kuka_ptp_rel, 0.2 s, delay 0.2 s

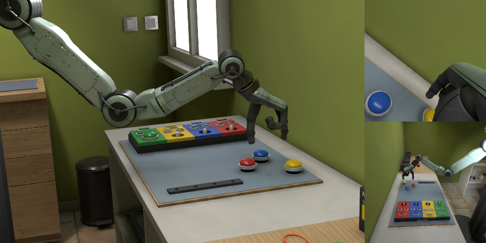R joints 1 37 79 14 -83 -21, 782 50 113, -2 0 -100, 93 37 -2, 58, tips 19 4 149, 19 109 150, 8 53 89, -13 48 79. Torso joints 611. Base. Camera 678 -1611 572, -9 97 -24, 100 8 -5

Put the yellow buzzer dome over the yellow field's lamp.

PTP_REL {A1 0.91, A2 3.82, A3 -10.52, A4 1.03, A5 6.28, A6 -2.59}
